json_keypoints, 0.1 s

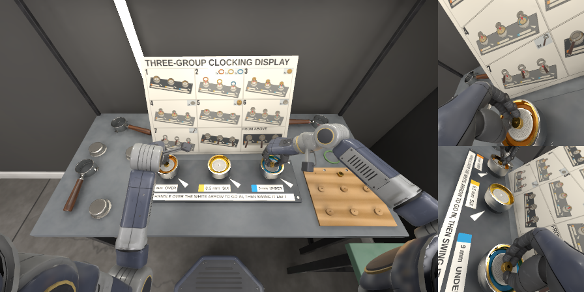R 472 -201 64, -1 -1 -100, 47 88 -1, 10, tips 11 33 124, 24 58 125, 7 59 125, -10 41 57, -21 41 52. L 476 202 66, 1 0 -100, -94 -34 -1, 0, tips 7 -53 117, 24 -55 125, 5 -57 126, -10 -43 56, -22 -42 51. Base. Head 0 53. Camera 108 0 658, 60 0 -80, 0 -100 0
{"right": {"points": [472.2, -199.3, 184.1, 464.6, -213.8, 64.3, 478.6, -187.4, 63.9], "thumb": [10.8, 33.4, 123.9], "index": [23.5, 58.0, 125.0], "middle": [6.7, 58.5, 125.0], "ring": [-9.6, 40.8, 57.1], "little": [-21.4, 40.6, 52.3]}, "left": {"points": [474.1, 202.6, 186.3, 466.1, 198.8, 66.2, 485.0, 205.6, 66.4], "thumb": [7.3, -52.7, 117.3], "index": [24.4, -55.0, 125.0], "middle": [5.4, -57.4, 126.0], "ring": [-10.0, -43.0, 55.8], "little": [-21.8, -41.9, 51.0]}, "base": [0.0, 0.0, 0.000], "head": [0.000, 0.925]}

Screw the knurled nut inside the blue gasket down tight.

{"right": {"points": [472.7, -200.4, 184.2, 466.2, -209.3, 64.3, 478.5, -193.6, 64.1], "thumb": [17.5, 57.7, 114.9], "index": [21.7, 47.2, 120.7], "middle": [5.6, 48.0, 119.8], "ring": [-9.7, 41.3, 56.6], "little": [-21.3, 41.0, 51.9]}, "left": {"points": [472.1, 201.0, 185.2, 462.8, 197.3, 65.2, 481.7, 204.1, 65.2], "thumb": [17.3, -62.1, 113.0], "index": [20.7, -42.8, 119.3], "middle": [5.4, -41.4, 118.0], "ring": [-10.1, -43.3, 55.6], "little": [-21.2, -41.2, 51.0]}}
